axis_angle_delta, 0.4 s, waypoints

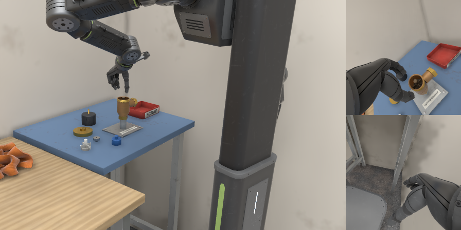R 106 -243 635, -7 36 -93, 98 -15 -13, 81, tips 13 -10 103, 18 89 104, 3 90 105, -11 90 102, -24 88 86. L 423 97 1000, 0 -16 -99, -100 -3 0, 47, tips 12 -9 105, 20 -69 106, 6 -69 105, -8 -34 55, -18 -32 50. Base. Camera -701 929 1402, 67 -66 -34, -69 -72 6

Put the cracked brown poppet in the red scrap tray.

right position: 0.0 0.0 0.0; rotation: 0.20 -0.98 -0.03 0.1
left position: 0.9 -1.1 -0.2; rotation: 0.65 -0.35 -0.67 0.6; gripper: 4.7; thumb: 0.0 0.1 0.0; index: 0.0 0.0 0.0; middle: 0.0 0.0 0.0; ring: 0.0 0.0 0.0; little: 0.0 0.0 -0.1
base: 0.0 0.0 0.0
